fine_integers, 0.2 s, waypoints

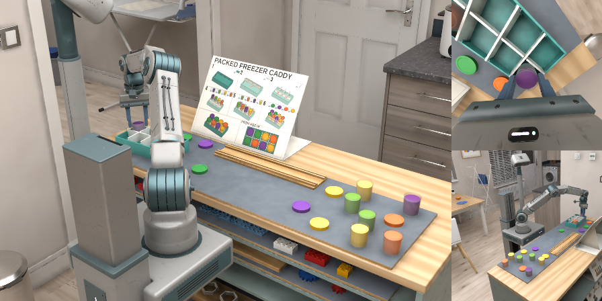R 435 523 81, 0 -1 -100, -75 66 -1, 47. Base. Camera -840 -948 910, 69 57 -44, 63 -78 -2
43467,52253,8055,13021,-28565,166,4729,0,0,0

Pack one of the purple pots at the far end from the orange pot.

43462,52273,7981,13022,-28562,171,6529,-3,-1,1
